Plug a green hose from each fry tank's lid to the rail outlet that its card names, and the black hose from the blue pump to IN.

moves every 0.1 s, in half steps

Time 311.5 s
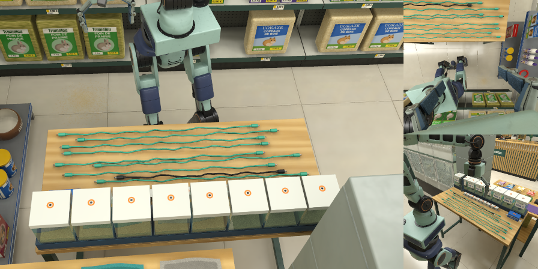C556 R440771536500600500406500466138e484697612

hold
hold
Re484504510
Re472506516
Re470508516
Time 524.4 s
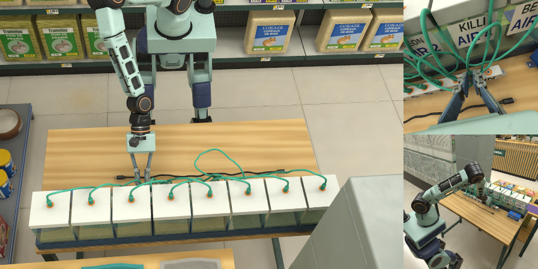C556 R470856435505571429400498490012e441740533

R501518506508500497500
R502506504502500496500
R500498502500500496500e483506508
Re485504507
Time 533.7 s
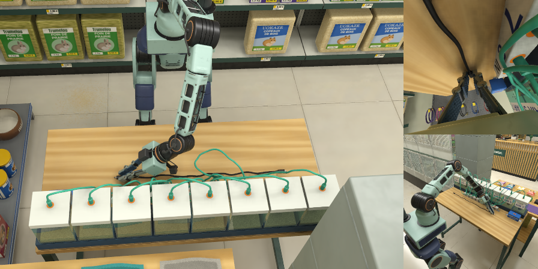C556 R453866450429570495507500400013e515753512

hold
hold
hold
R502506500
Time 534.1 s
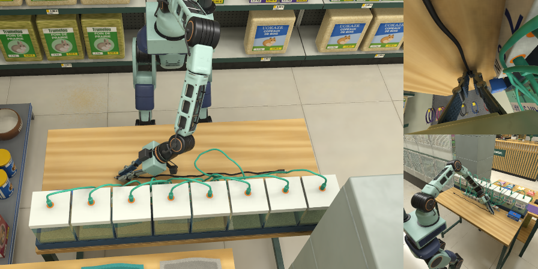C556 R453866450429570495507500400012e516753512

hold
hold
R493498515497504494500
R483488533493508489500
R469472555488514483500
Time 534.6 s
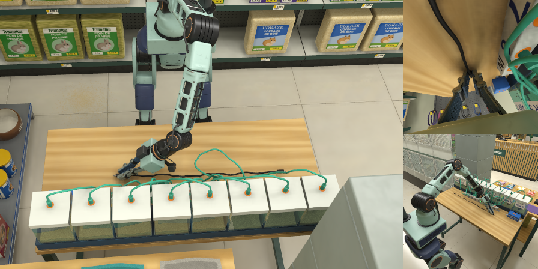C556 R451865453432573495504497400012e514749514

R462460565484520478500
R458462556482522476500
R462470539480524476500
R466478519480524476500
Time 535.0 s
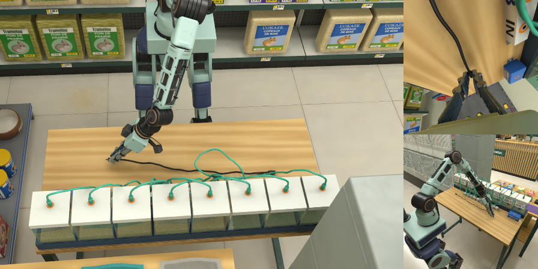C556 R443858465444583493487483402012e504733521

R469482507482522476500
R470484501482522476500
R470484499480522476500
R470484499480522476500
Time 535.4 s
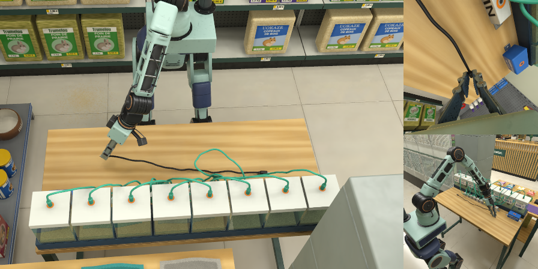C556 R436854466458590489467474409012e490725526

R470484499478522476500
R470486499478520476500
R470486499480520476500
R470484499480522476500
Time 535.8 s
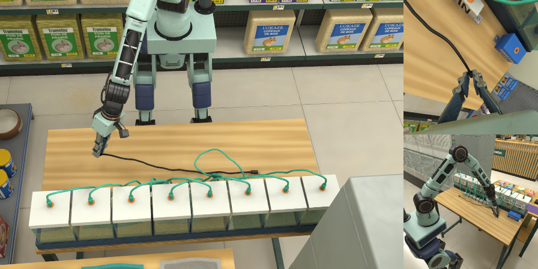C556 R429851466472594480448468421012e475720533

R472484499480522476500
R470484501480522476500
R470484499480522476500
R468484499478522474500
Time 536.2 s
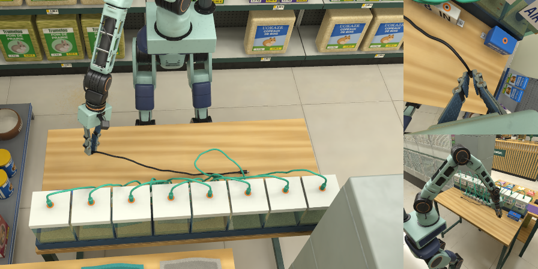C556 R424848466483594471432467434012e460718542

R470484499478520474500
R470484499480520476500
R470484499480522476500
R470484501480522476500
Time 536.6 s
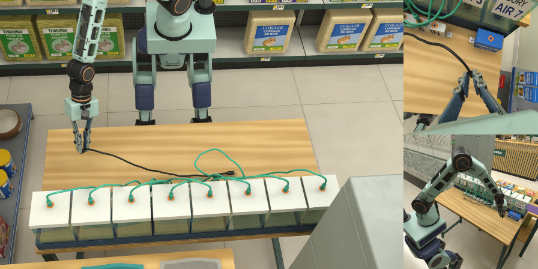C556 R417845466494591459417472451012e444720553

R468484501480520476500
R470484499478520476500
R468484499478522476500
R468484499478522476500
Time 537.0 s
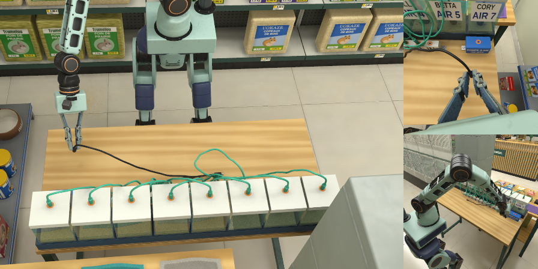C556 R409841466503583444406484471012e430724567

R470484495480522476500
R472484479480522476500
R476486456482518478500
R489496423487512485500
